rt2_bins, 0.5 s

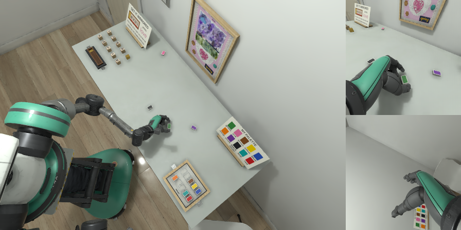R 516 -99 559, 67 72 17, 74 -65 -13, 96, tips 15 -12 123, 21 106 124, 4 106 125, -13 107 122, -28 104 102. L 503 343 37, 66 8 -75, 12 -99 0, 26, tips 15 -18 124, 15 -75 126, 7 -44 74, -10 -40 66, -21 -39 59. Base. Camera 538 46 1004, -2 35 -94, 99 12 3

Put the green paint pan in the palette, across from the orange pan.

0 128 128 128 128 128 128 0 128 128 128 128 128 128 128 128 128 128 128 128 128 128 128 128 130 117 128 128 126 186 128 128 128 128 128 128 128 128 128 128 128 128 128 128 128 128 128 128
